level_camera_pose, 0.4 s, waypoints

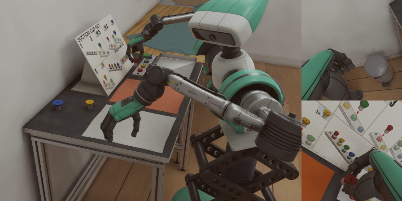R -48 668 1566, 4 100 -2, -95 5 30, 17, tips 15 30 124, 24 60 126, 6 63 125, -10 43 56, -22 42 51. L -58 580 809, 0 100 1, 100 0 8, 52, tips 15 -14 124, 21 -80 126, 4 -81 125, -12 -81 122, -27 -83 109. Base. Camera 772, 2 50 87, 100 -4 0
R488667641504600498405505530017t500500500i500500500m500500500r500500500l500500500 L485645452500600501600500508052t500500500i500500500m500500500r500500500l500500500 B500500500

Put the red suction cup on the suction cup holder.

R495667657506600497409506542002t502517495i498490497m499491496r500499500l501499501 L485645452500600500600500508052t500501500l500499500
